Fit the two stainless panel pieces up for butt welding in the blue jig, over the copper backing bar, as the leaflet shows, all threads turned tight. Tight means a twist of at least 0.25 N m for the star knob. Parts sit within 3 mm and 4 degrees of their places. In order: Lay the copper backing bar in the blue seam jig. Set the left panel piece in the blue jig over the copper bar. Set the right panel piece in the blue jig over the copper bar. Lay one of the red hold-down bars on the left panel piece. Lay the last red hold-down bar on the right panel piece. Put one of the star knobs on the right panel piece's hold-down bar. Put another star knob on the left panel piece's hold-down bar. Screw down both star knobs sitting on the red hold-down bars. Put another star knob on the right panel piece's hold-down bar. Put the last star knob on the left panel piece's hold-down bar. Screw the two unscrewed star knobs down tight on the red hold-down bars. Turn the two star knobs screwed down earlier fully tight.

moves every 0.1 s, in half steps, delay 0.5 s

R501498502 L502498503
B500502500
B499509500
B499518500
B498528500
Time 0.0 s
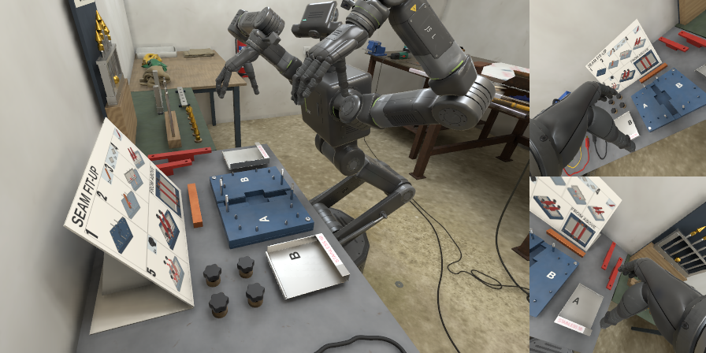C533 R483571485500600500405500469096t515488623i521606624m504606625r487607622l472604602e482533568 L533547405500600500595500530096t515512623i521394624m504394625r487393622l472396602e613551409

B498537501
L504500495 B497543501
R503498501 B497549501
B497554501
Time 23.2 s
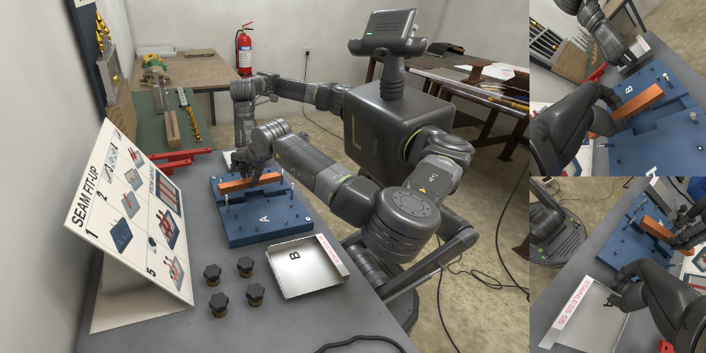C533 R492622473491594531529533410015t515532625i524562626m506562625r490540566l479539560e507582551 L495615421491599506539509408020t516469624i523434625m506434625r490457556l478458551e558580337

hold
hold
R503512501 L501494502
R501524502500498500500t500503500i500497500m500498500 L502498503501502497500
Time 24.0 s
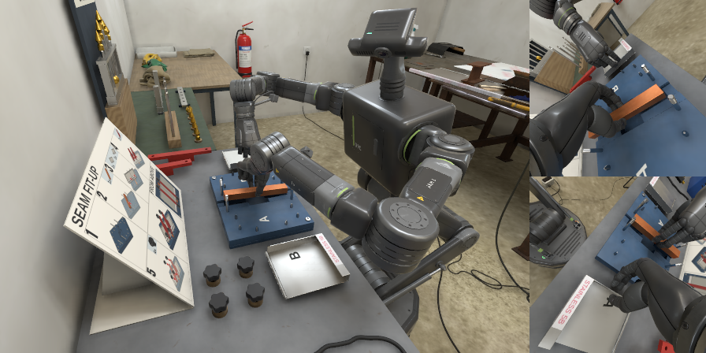C533 R492622473490594531528533410015t515532625i524562626m506562625r490540566l479539560e507582551 L498621421491599506530508405020t515469624i523434625m506434625r490457556l478458551e558583337

Rt500505500m500495500 L506506501
Rt500502499i499497499m500499500 L508502502502500499500
Rt501512495i498494497m499496497r500500498l500500498 L506500501503500493500
Rt502522490i497490495m499492495r500500497l500500497 L502502499503500491500
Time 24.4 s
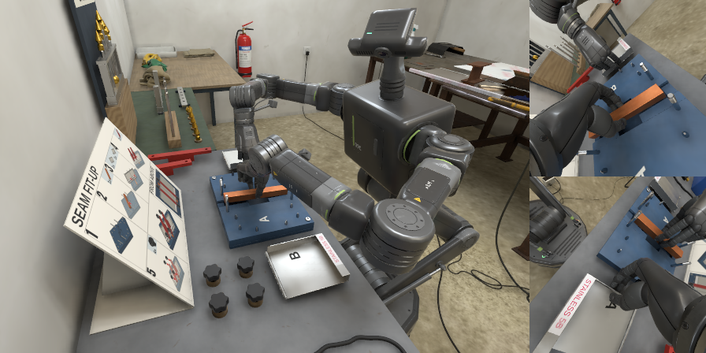C533 R492628473491594531529533410005t515537625i524556626m506557625r490540566l479539560e507584552 L498625422493600506529508405020t515469624i523434625m506434625r490457556l478458551e558585337

Rt503528487i497486494m499489494 L500500500503500493500
R502496499r500500497l501500497
Rt503526488r500500497
Rl501501498
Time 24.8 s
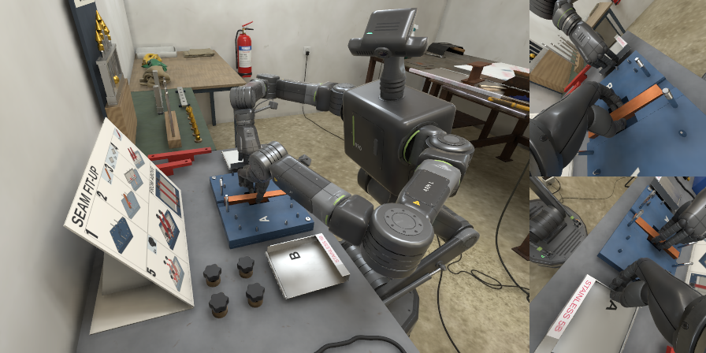C533 R492628473490594531529533410000t515539625i524553626m507554626r490540566l479539560e507584552 L498628422494600507529509405020t515469624i523434625m506434625r490457556l478458551e558587337

Rt503529486i495486493m499488493r500500497l500500498 L503498501t501481493i499508498m500508497
Rt504531485i494485493m498487493l500500498 Lt500493498i500503499m500503499
Rt503531484r500501497l500500498 L503498501498500501500t500501500i500499500m500499500
Rt504531484r500501497l500501498 Lt500501500i500499500m500498500
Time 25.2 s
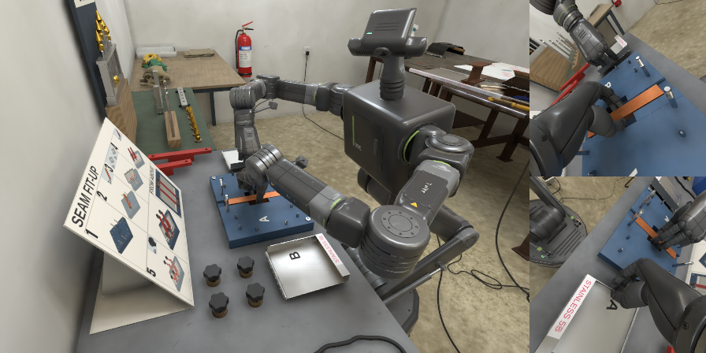C533 R492629473490595531529533410000t516541624i525552626m507553625r490540563l479539556e507585552 L498629422498600509530509405020t515469624i523434625m506434625r490457556l478458551e557588338

Lt500501500i500498500m500497500
Ri502483492r500501498l500501498 Lt500501500i500498500m500497500
R502492499 L503496498t501500500i500502500m500498501r500503510l501503509
R503470498 L504474495t501496500i500502500m500500501
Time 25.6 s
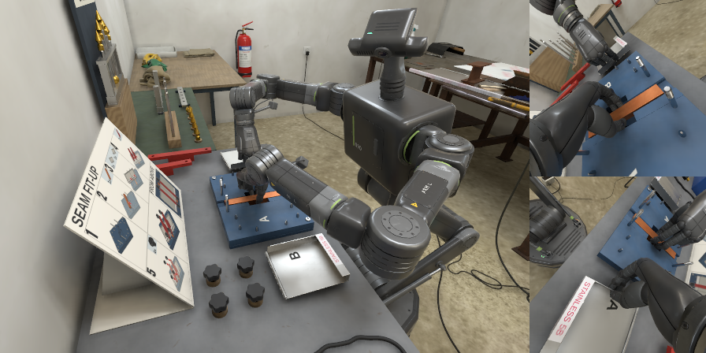C533 R492629473490595531529532410000t514541624i521552625m504553625r490540560l479540554e507585552 L498629422497600509530509405021t515470624i523434625m506434625r490457556l478458551e557588338

R503442491t501532484i493486494m503491495r499502499l500501500 L509452485497500499500t501492498i500504499m500503499r500501506l501501505e506470494
R508422471504500502500 L524452456492500498500t501490497i500504499m500505498r500499498l500499498
R513414446507500503500 L539468427488500496500t499504500i500501500m500501500r500500501l500500501
R520422420509500503500 L544478410487500494500i500499501r500500502l500500502
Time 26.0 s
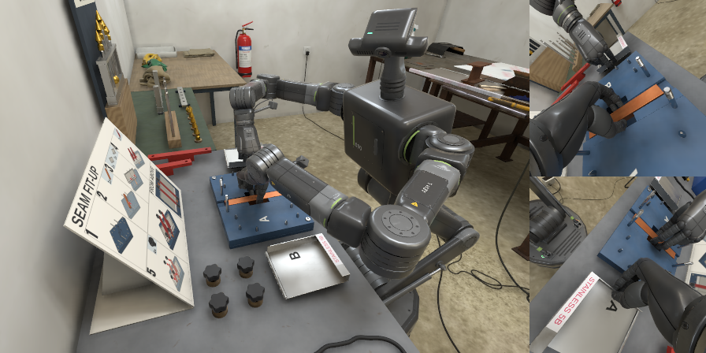C533 R492629473491595531530532410000t516540624i524552625m502551624r490541557l478541551e507585552 L498629422497600508530509405024t515471624i523431625m506433624r490457556l478458551e557588338

R522442405509502503500t499533483i493484492m502489494e460454397 L543482405487500494500t499508502r500500502l500500502e557482463
R525464398509502503500e465458391 L544484407485500495500r500500501l500500501e559482466
R525478395509500503500e474466386 L547484410485500495500e559486469
R526488393509500503500e481474383 L547484410484500494500e558488472
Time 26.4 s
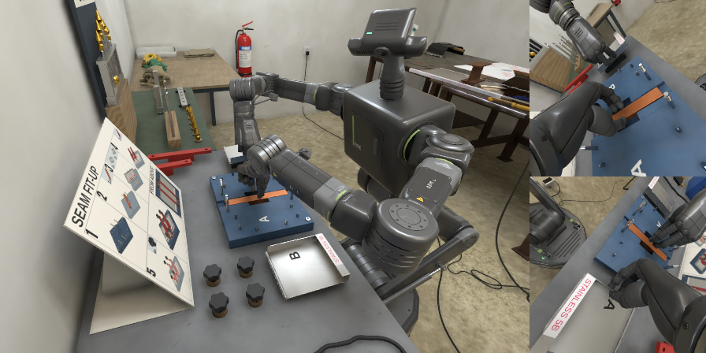C533 R493617469490594532529533410000t518540625i527552625m503551624r490543556l478542551e503579545 L501621416498600504530505405013t516463622i523436624m506436624r490459563l479460557e562582334

R525494391507500503500e489480381 L544484410484500494500e557488477
R525496391507500503500e498484380 L544484410484500494500
R526498393507500503500t501531484m503490494e508484376 L545484408485498495500
R526498393508500505500e518482381 L545486408485498495500
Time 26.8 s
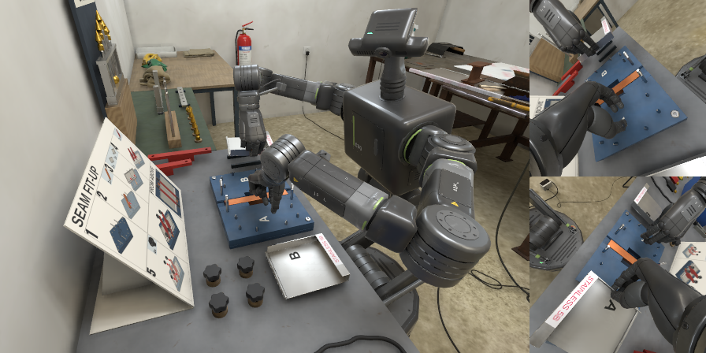C533 R497607449488592538528539412000t514541624i516553625m503550624r490543556l478542551e496570523 L510618395501600494530494405023t515472624i524434625m506434625r490459565l478461559e576579326

R524498394508500505500m501491495e528484382 L543484412484500494500
R525504395507500503500t500532483i502486493m497489493e537488381 L540486422484500494500
R523514399507500503500e546488387 L535488432487500494500
R521530415507500503500i501487494m499487492 L528488444489500498500
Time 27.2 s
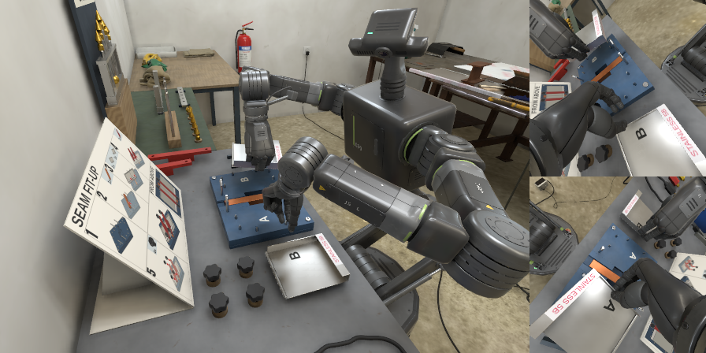C533 R502606426487590542527544415000t514541624i516553625m503551624r490543556l478542551e495567497 L520615375505598483530483406023t515472624i524434625m506434625r490460566l478461560e589577321

R515546435507500503500t505532484i498489495m502487493 L520490461492500498500
R508550464 L510494482
R503542486 L503496498
R500524500
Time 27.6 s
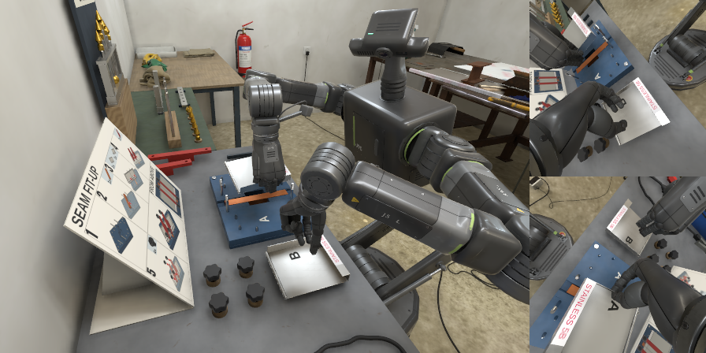C533 R507607403486587547526549417000t511540624i521550624m504553624r490543556l478542551e503564473 L529613357509596473530472409023t515472624i524434625m506434625r490460566l478461560e599576319

hold
hold
R503496501501500502500t505532484m502486492
L501498502
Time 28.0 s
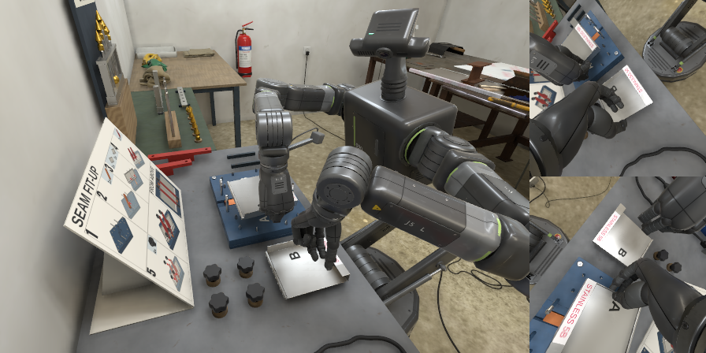C533 R510617390485585551526553419000t511540624i523550624m503553624r490543556l478542551e507569462 L532612349510595469529468410023t515472624i524434625m506434625r490460566l478461560e602577319

R502496503
hold
Rt505532484m496487493
hold
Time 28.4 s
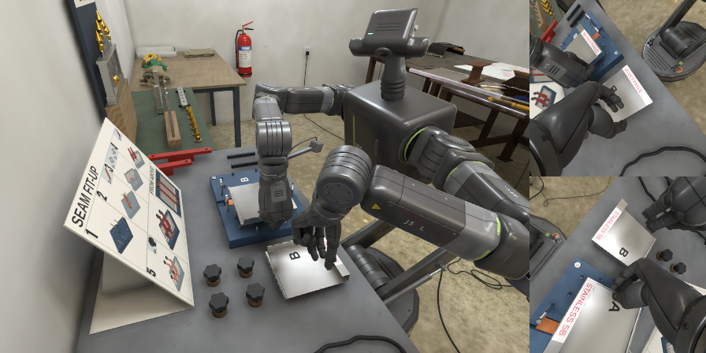C533 R510619390485585550526552419000t511540624i523550624m503553624r490543556l478542551e507569462 L532611349510595469529467410023t515472624i524434625m506434625r490460566l478461560e602577319

Rt506533483
R501496504
R499496506 L501498504
Rt507533484m496486492
